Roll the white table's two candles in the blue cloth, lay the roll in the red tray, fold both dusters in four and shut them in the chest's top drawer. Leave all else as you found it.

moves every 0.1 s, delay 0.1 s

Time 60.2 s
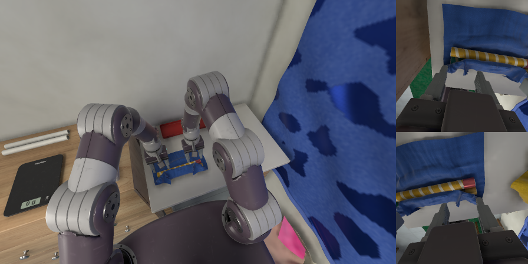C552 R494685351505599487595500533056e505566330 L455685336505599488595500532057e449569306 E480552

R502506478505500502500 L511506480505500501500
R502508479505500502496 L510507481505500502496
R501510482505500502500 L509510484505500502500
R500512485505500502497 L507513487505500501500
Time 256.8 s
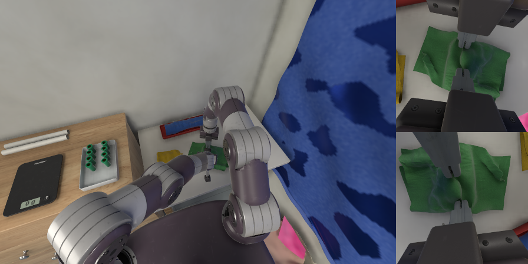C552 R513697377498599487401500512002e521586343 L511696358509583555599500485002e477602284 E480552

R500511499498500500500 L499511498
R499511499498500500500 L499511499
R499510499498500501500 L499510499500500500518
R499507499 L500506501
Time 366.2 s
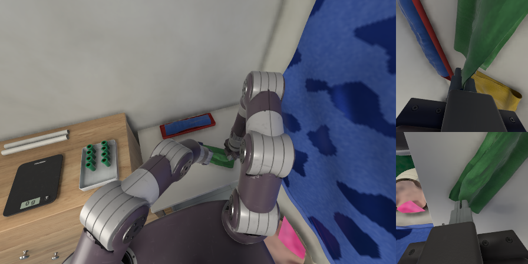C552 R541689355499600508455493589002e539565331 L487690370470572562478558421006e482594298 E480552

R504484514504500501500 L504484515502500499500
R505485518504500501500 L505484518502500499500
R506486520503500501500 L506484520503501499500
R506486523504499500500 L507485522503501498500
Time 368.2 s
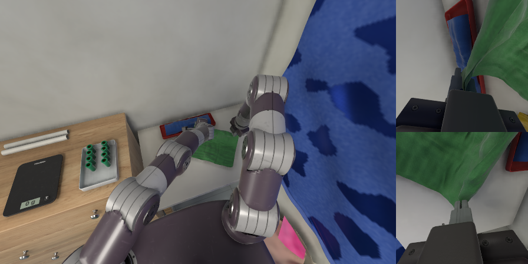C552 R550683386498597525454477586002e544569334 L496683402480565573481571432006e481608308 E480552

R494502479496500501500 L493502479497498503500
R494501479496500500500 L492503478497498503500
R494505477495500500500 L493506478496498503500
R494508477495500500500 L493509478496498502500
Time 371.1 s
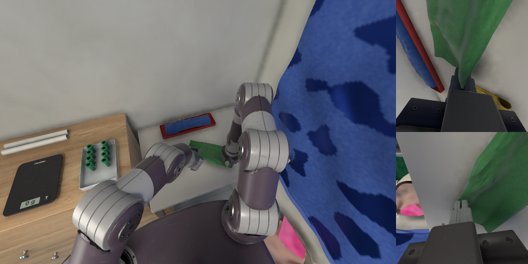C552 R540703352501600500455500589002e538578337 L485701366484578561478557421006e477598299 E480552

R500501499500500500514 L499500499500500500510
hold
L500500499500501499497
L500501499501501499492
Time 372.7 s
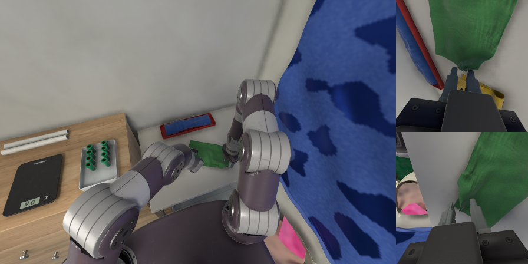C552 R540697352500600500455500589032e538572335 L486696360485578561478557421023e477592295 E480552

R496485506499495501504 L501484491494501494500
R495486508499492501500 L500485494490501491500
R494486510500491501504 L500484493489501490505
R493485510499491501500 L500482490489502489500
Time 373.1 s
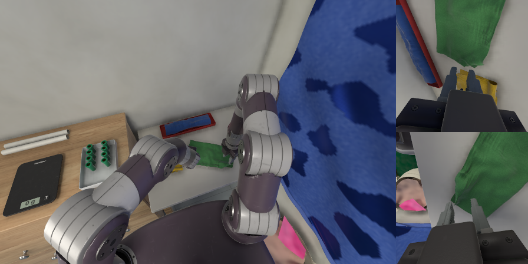C552 R538691355500600499447500585038e537568333 L486690358494585553482551416028e474584294 E480552

R493484510499490501500 L500479487488503488500
R495488507500493500500 L499484490491502491500
R498495502500497500500e498496499 L499494495e494490501
Re500499499
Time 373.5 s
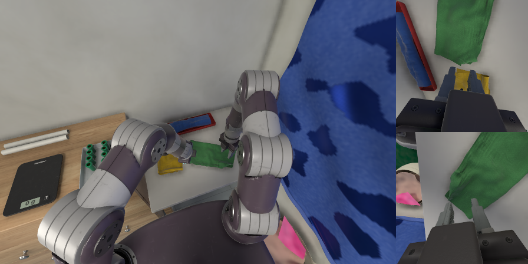C552 R536685359499600499438501578038e535564331 L487683354507591541486542410028e468572296 E480552

hold
hold
hold
hold
hold
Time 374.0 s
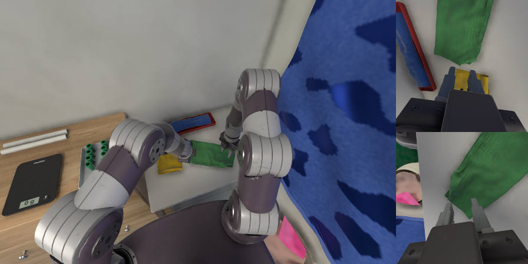C552 R536684358499600498438501578038e535564331 L487682354507591541486541410028e468571296 E480552

R500501499500500500503 L499500498500500499504
R498495503500497500500 L498494493496499497500
R495487508500492501504 L497484487492497495503
R493483511500490501500 L493478480489493495500
R493483511499490501506e496492497 L489477473488489497503e482489465
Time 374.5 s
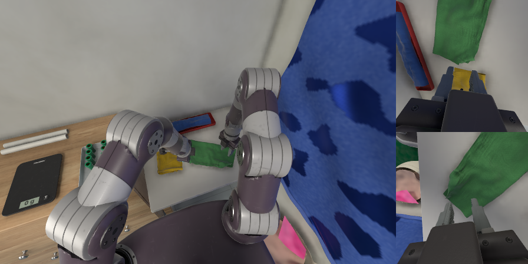C552 R535681361498600498432500574038e534561330 L486677351510593535491536407034e467561299 E480552

R493484511499490501500 L486478469487487499500
R493485508499490501500 L485479463485488499503
R494484509500491501500 L486475460485488498500
R495488508499492500500 L487479464489489499500
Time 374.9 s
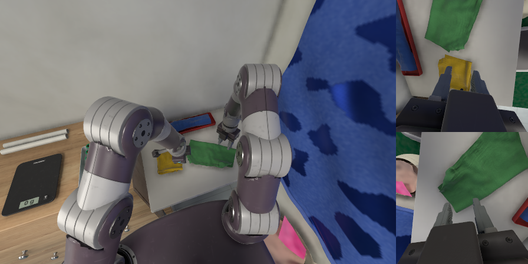C552 R532673366497600496422500563044e533559329 L480667339507598521509521403040e463551290 E480552

R496492506500495500500 L489487476493493501500
R498497502
hold
R500500499500500500500
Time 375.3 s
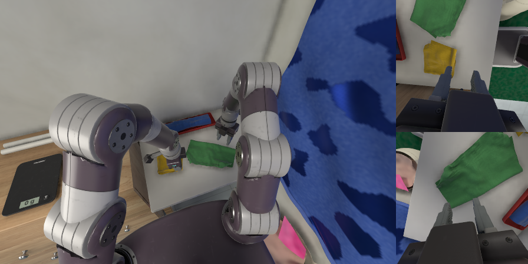C552 R531670368498600496418500558044e533558329 L477663331505599514517513402040e461548287 E480552

hold
R500502497500502500500 L499502502500496499500
R502503495501506500500 L499505507500490498500
R503504495501508500500 L499507511500487497500
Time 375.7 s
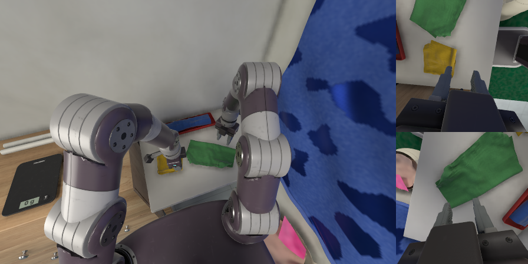C552 R531670368497600496419500559044e533558328 L477663332505599514519513403040e461548287 E480552

R504504495502508500500 L499508512500487497500
R503504495502508499500 L499508512500487498500
R503504494502509499500 L499508511501486498500
R503505494501509499500 L499508511501485497500
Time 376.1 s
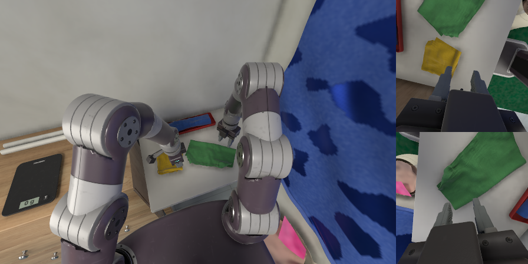C552 R533672366498600499428499569044e534558327 L477666337505599514540511409040e461553292 E480552

R504506494501509500500 L500508512501485497503
R504506494502509500500 L500509513501485497500
R504506494502510499497 L500509512500484497500
R503506494502510499500 L500509511501483496500
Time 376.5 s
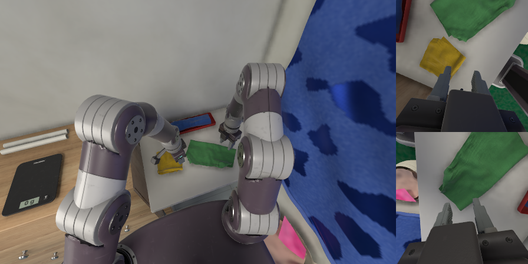C552 R535674364498600501438497578044e535558327 L477670343506599516560510421043e462557296 E480552

R503506494502510499500 L501510511501483496500
R503506494502511499500 L502510511501483497500
R503507494502511500500 L502511510500482497500
R503507494502511500500 L502511508500482497500
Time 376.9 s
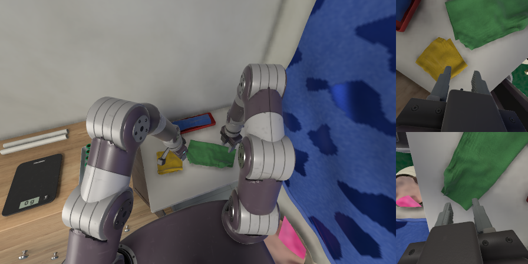C552 R536677362499600504451496587041e536559327 L477674348506598518579507439043e463561300 E480552

R503508494502511499500 L502511507501482496500
R503508493501512499500 L503511506501482496500
R502508493501512500500 L504511506500482496500
R502508494501511500500 L504511505499482496500
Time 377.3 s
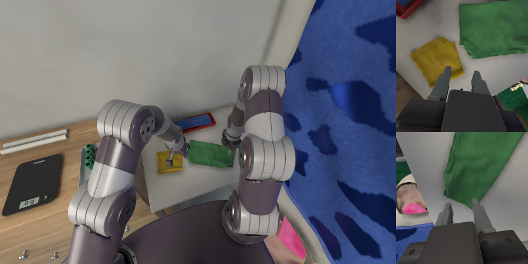C552 R538680360500600506465494593041e536560327 L478678352506598520591503459043e463564303 E480552

R502508494500511500497 L504511505499482496500
R502508494500511501500 L504511505499482496500
R502508494500511501500 L504511504499483496500
R502509494500510500500 L504511504499484496500
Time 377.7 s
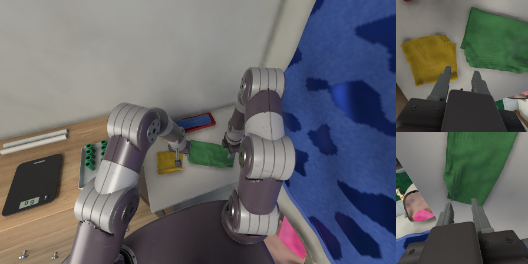C552 R539683358501600507481494598038e537562329 L480683354506598520599497486043e465569305 E480552

R502509495501510500500 L504511504500484496500
R501508495501510500500 L504510503499484496500
R501508495500510501500 L505509503499485497500
R501508495500509501500 L504510502499485497500
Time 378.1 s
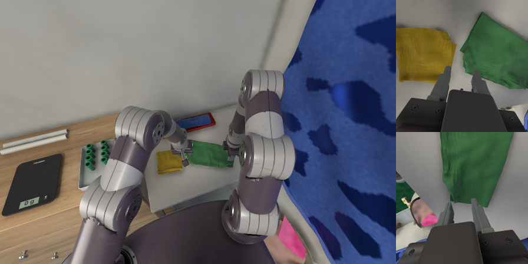C552 R540687355501600507498493600038e538565330 L483688357507598519599491513043e467575308 E480552

R501508496500509500500 L504510502500486497500
R501508495500509500500 L504509502500486497500
R501508495500508500500 L504509502500487497500
R501508496500508501500 L504509501499487497500
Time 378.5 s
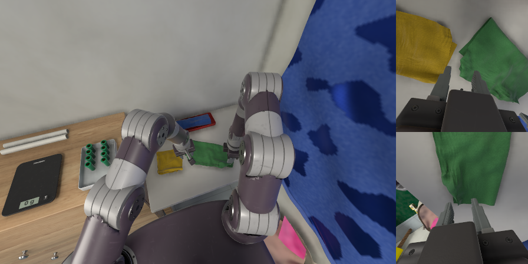C552 R540690354501600507510493599038e538566331 L484691358506598520594488532043e468578309 E480552

R500507497501508501500 L505509500499487497500
R500505497501506500500 L503506500500491497500
L501503499
hold
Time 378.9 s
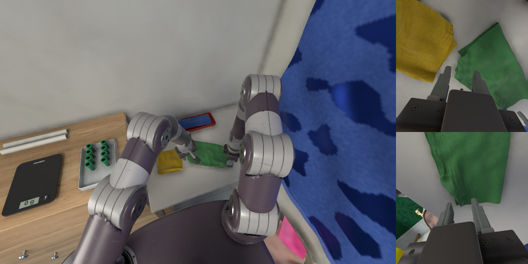C552 R541693353501600507522493597038e539569332 L486695358507598520586484548043e469581310 E480552

hold
R500507498499500500497 L500506499
R500513498 L501512498499500501500
R500516497 L502514498
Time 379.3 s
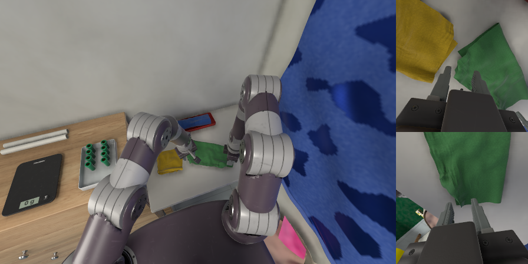C552 R541695353501600506522494597035e539571334 L486696358507598520586484548043e470583311 E480552

R500515497 L502513498
R500515497499500500500e500514501 L501514497e502505501
R500514497e500513500 L501513497499500500500
R499509498e500508499 L501509498e501507502
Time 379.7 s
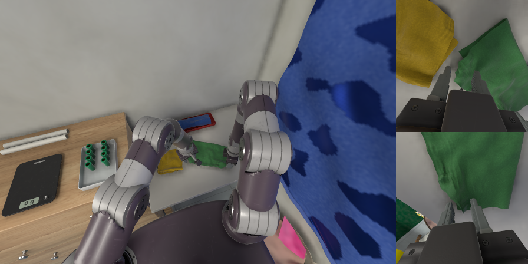C552 R541701352501600505522495598035e539577335 L487702358506598519587485548043e471588312 E480552

hold
hold
R500501499500500500492 L499500499501500500491
R500501499 L499500499
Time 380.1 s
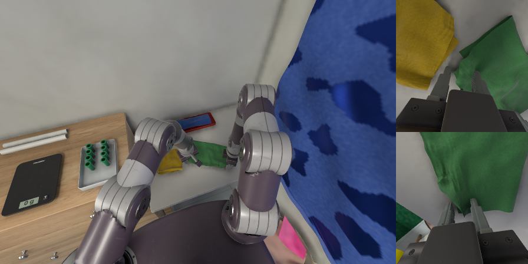C552 R541703352501600505522495598035e539578335 L488703358506598518587486548043e471588312 E480552

hold
hold
R499500499501499500492 L500501499500500499490
hold
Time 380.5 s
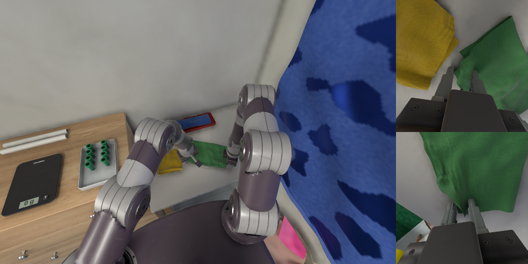C552 R541703352501600505522495598019e539578335 L487703358506598518587486548024e471588312 E480552

R500500499500500500500 L499500499500500500500
L499500499
hold
hold
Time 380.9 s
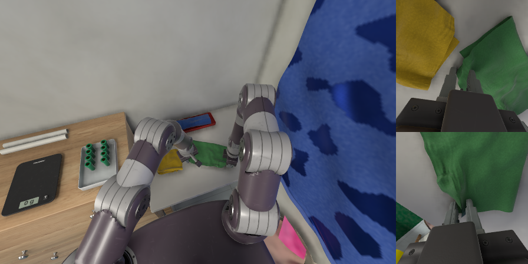C552 R541703352501600505521495598019e539578335 L487703358506598518586485548024e471588312 E480552

R499501499500500500493 L500500499500500500491
hold
hold
hold
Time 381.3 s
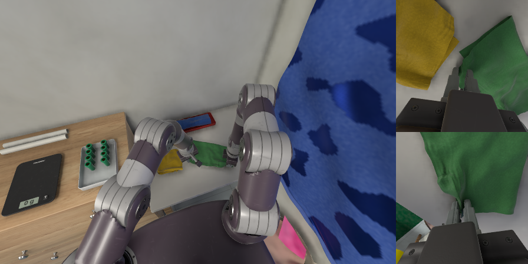C552 R541703352501600505521495598012e539578336 L488703358506598518586485548015e471588312 E480552

R500500499500500500496 L499501499500500500493
hold
R499500499500500500503
hold
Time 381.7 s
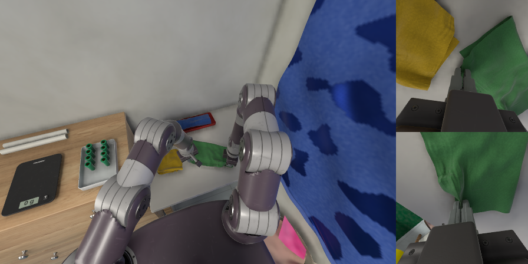C552 R541703352501600505521495598006e539578336 L487703358506598518586486548007e471588312 E480552

R500501499501500500495 L500500499500500500495
R500501499
hold
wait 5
R501496503e499496494 L501495504501500500500e500499501
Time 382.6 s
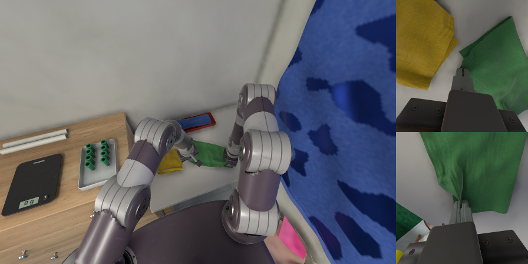C552 R541703352501600506521494598002e539577336 L488703358506598518586486548002e471588312 E480552

R502491508 L502488510502500499500
R502488511 L503485512
R502488511501500499500 L503486513502500499500
R502488511 L502486513
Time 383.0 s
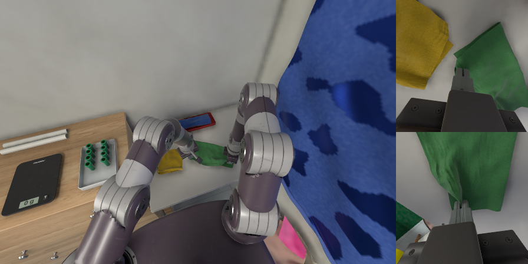C552 R542699355500600505521495598002e539575334 L489699361507598519586484548002e470586312 E480552

R502489510501500500500 L502487512502500500500
R501494506 L502491507
hold
hold
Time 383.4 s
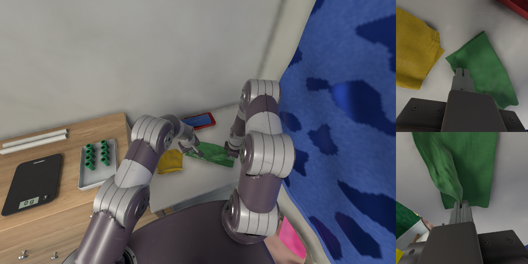C552 R543695359501600506521494598002e540572333 L490693366507597522586483548002e470585311 E480552

L499501499
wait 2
R500499500 L500499500
R501494504501500500500 L501494505501500499500
R502489509502500499500 L502487510503500499500
R503487512 L502484514504500499500
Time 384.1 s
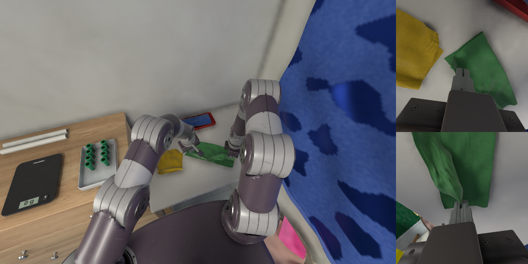C552 R543694360501600507521493598002e540572333 L490693367508597522586483547002e470584311 E480552

R503487513502500500500 L503484515504500499500
R504487514502500500500 L504484517504500498500
R504486515502500500500 L505483519505500498500
R504485517502500500500 L505483520506500498500
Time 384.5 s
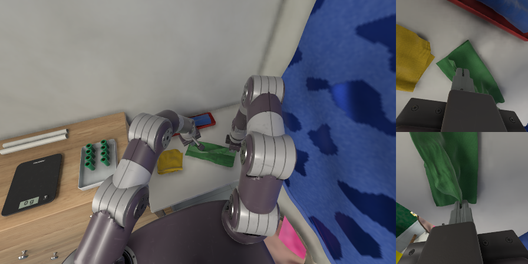C552 R545688366501600510521490597002e540568331 L492685374509596527586478546002e469582311 E480552

R504484519502500499500 L505482522506500498500
R505485519502500499500 L505483524506500498500
R505487520503500499500 L506485524507500498500
R505494518 L506491523507500498500
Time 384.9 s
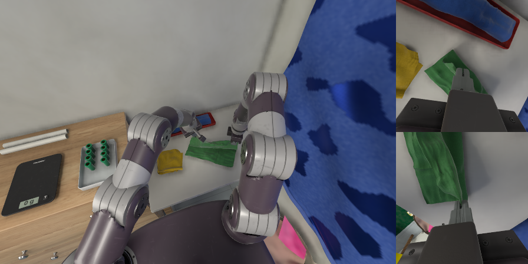C552 R547681375502599512521487597002e541565331 L494677386512592536585472544002e469584311 E480552

R505500517502500500500 L506497522506500498500
R504505515502500500500 L504503519506500498500
R502505509 L502504510
L500503502
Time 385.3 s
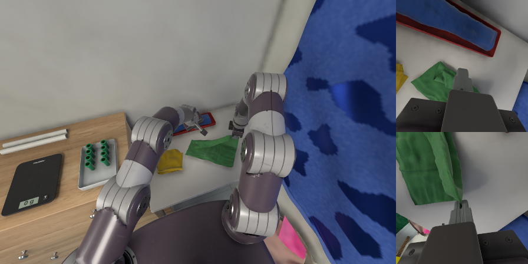C552 R549681382502599514521485597002e541568333 L496676394515589543584466542000e469589313 E480552

hold
hold
L500500499
hold
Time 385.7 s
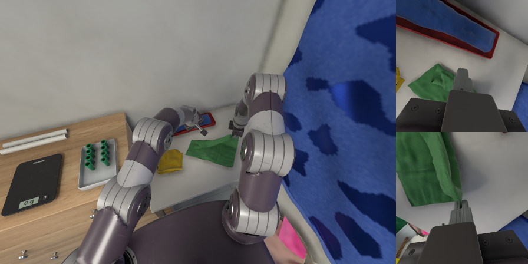C552 R549681382502599515521485597002e542568333 L497677395515589544584465541000e469589313 E480552

hold
hold
hold
L501505492499499500510
L502511486497498499522
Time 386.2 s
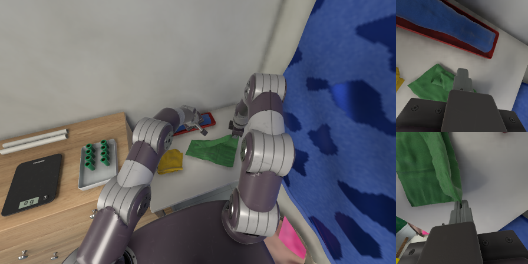C552 R549681382502599515521485597002e542568333 L497677394514589543584466542003e469589313 E480552

L503515484496497499500
L504517484496496499513
L504519483496496499500
L503520484496496499500
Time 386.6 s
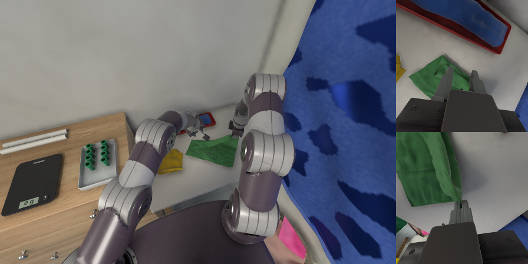C552 R549681382502599515521485597002e542568333 L499684387514591539581467548035e471590313 E480552

L502521485496496499500
L501520487497497499500
L501520489497497499500
L501517492498497499500
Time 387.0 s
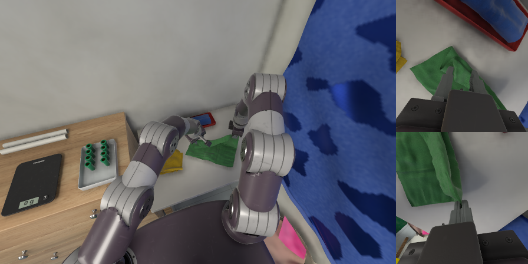C552 R549681382502599515521485597002e542568333 L499693382513593535578469554035e473594313 E480552

L500511495499498499500
hold
hold
hold
